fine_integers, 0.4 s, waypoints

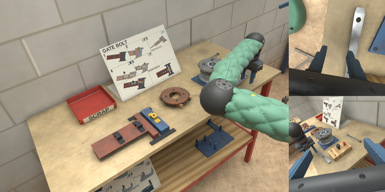R 565 -549 292, 74 62 -27, 62 -78 -8, 110. L 627 -180 47, 0 0 -100, 93 -36 0, 42. Base. Camera 423 875 767, 52 -59 -62, -81 -58 -12
56473,-54881,29238,-20884,-6690,-15406,11000,62684,-18020,4735,-25885,-17763,40,4196,0,0,0

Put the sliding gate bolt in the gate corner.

56480,-54879,29232,-20885,-6701,-15415,11000,62330,-19957,4732,-24896,-19143,1,4196,-43,-58,6
